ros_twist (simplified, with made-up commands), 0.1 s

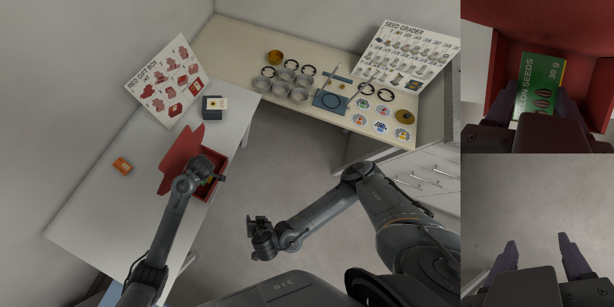R 185 -128 62, 36 -13 -92, -34 -94 0, 61. L 434 64 127, 18 19 -97, 72 -69 0, 57. Base. Camera 213 -17 877, 35 -11 -93, -30 -95 0

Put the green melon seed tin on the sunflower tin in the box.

right_twist: {linear: {x: 0.000, y: 0.000, z: 0.000}, angular: {x: 0.00, y: 0.00, z: 0.00}}
right_gripper: {position: 0.061}
left_twist: {linear: {x: 0.084, y: -0.061, z: -0.127}, angular: {x: 0.00, y: 0.00, z: 0.00}}
left_gripper: {position: 0.047}
cmd_vel: {linear: {x: 0.000, y: 0.000}, angular: {z: 0.00}}
